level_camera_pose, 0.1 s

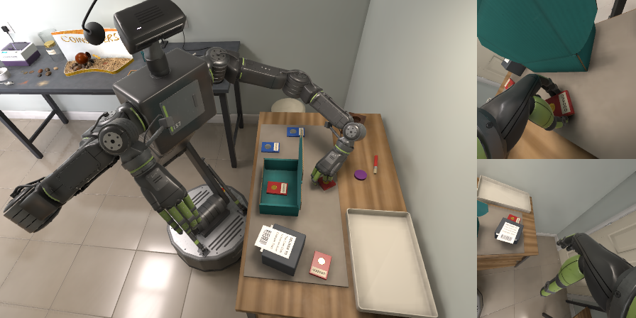R -196 589 353, 0 100 0, 74 0 -68, 96, tips 15 -12 123, 21 106 124, 4 106 125, -13 107 122, -28 104 102. L 246 936 669, 0 100 0, 83 0 56, 52, tips 16 -12 124, 23 -77 125, 6 -80 125, -9 -40 61, -21 -39 56. Base. Camera 1764, -7 76 64, 100 9 0
R451647338500600500574500432096t500500500i500500500m500500500r500500500l500500500 L562734417500600500583500556052t500500500i500500500m500500500r500500500l500500500 B500500500

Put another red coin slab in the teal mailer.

L562730427499600497579503562037t501482498i499509499m500509498r499500497l500500498
